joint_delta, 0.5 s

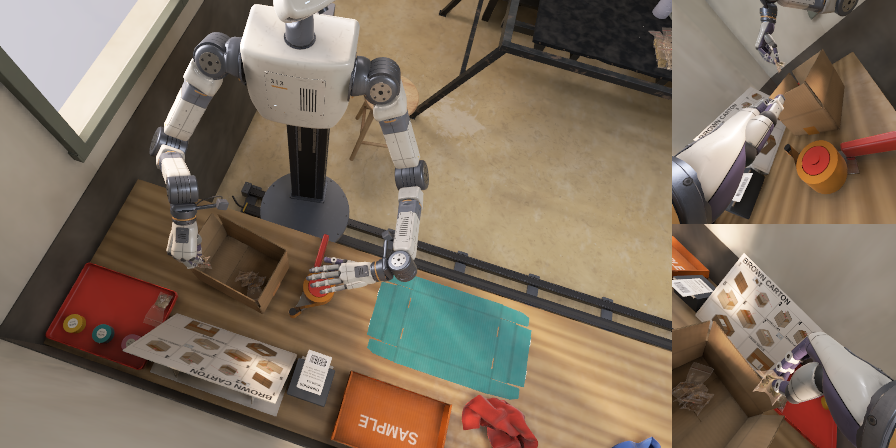R joints 26 30 -20 118 23 -86 28, 566 -207 1079, 14 4 -99, 99 6 14, 0, tips 16 32 125, 24 46 124, 8 47 125, -11 43 56, -22 42 51. L joints 17 28 -7 86 88 -80 -72, 523 191 963, 10 -41 -91, -21 88 -42, 30, tips 56 -104 74, 27 -144 97, 5 -153 102, -18 -145 97, -40 -123 85. Torso joints 838. Base. Camera 875 156 2241, -38 0 -92, -14 99 6

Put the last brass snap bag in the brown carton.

R431479427599424508517501t501516495i498494498m498493496r500500500l501499501 L500500500499500500500501t500500500i500501501m500499500r500500500l500501501 B500500500
